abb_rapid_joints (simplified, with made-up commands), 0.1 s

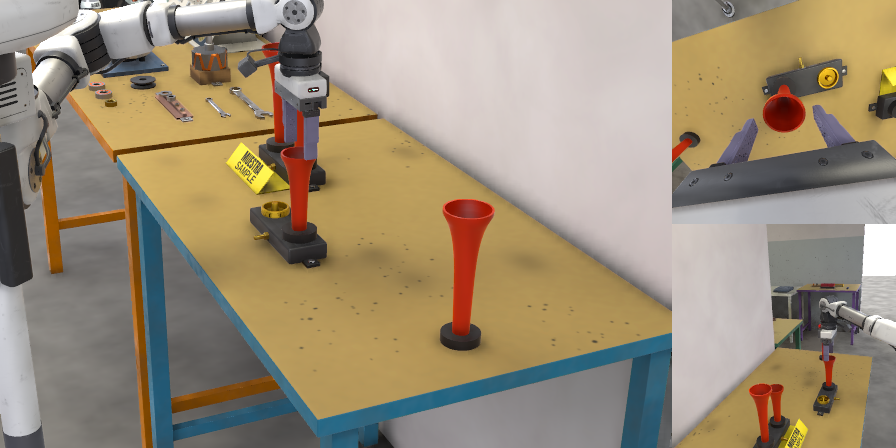R joints -34 101 78 97 77 100 145, 729 -141 198, 0 0 -100, 51 86 0, 78. Torso joints 642. Base. Camera -636 -1184 826, 74 53 -41, 58 -81 1
MoveAbsJ [-33.7,101.5,78.2,97.0,77.1,99.9,145.4], v10, fine, tool0;
g_MoveTo 77.8;
Set_torso [641.8];
Set_base [0.0,0.0,0.0];

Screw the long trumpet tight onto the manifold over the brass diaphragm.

MoveAbsJ [-31.6,104.1,78.8,95.9,74.8,99.2,141.3], v150, fine, tool0;
Set_base [-0.1,-0.1,0.0];
